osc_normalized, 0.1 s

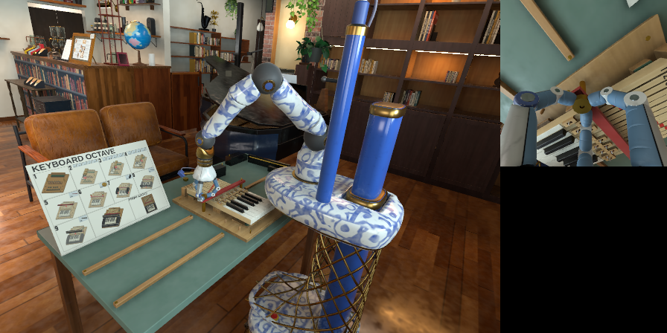R 374 302 76, 0 0 -100, 42 -91 0, 18, tips 0 -20 132, 14 7 132, -11 11 131. Base. Camera -363 1015 650, 54 -75 -38, -79 -61 8

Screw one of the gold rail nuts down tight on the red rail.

[0.001, -0.002, 0.003, 0.004, 0.002, -0.119, 0.96, 0.000, 0.000, 0.000, 0.000, 0.000, 0.000, -0.006, -0.006, 0.001, 0.000, 0.000, 0.000]
